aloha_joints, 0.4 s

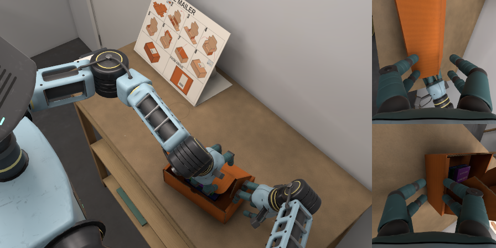R joints 56 41 -68 69 -77 75 94, 513 -167 69, -14 57 -81, -19 79 58, 31, tips 18 -23 131, 19 25 131, -19 25 131, -19 -23 131. L joints 85 -5 -92 90 -124 97 106, 455 -96 205, 49 11 -86, 84 19 50, 57, tips 19 37 131, 19 -37 131, -19 -37 131, -19 37 131. Torso joints 801. Base. Camera 83 -454 1018, 39 50 -77, 79 -61 0
[1.490, -0.079, -1.605, 1.565, -2.160, 1.692, 1.846, 0.51, 0.019, 0.037, 0.131, 0.019, -0.037, 0.131, -0.019, -0.037, 0.131, -0.019, 0.037, 0.131, 0.975, 0.711, -1.179, 1.207, -1.345, 1.309, 1.633, 0.28, 0.018, -0.023, 0.131, 0.019, 0.025, 0.131, -0.019, 0.025, 0.131, -0.019, -0.023, 0.131, 0.801, 0.000, 0.000, 0.000]

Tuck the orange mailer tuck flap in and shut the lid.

[1.456, -0.138, -1.755, 1.564, -2.327, 1.681, 1.984, 0.51, 0.019, 0.036, 0.132, 0.019, -0.036, 0.131, -0.019, -0.038, 0.131, -0.019, 0.037, 0.131, 0.973, 0.701, -1.186, 1.197, -1.356, 1.301, 1.635, 0.25, 0.018, -0.023, 0.131, 0.019, 0.021, 0.132, -0.019, 0.020, 0.131, -0.019, -0.023, 0.131, 0.800, 0.000, 0.000, 0.000]
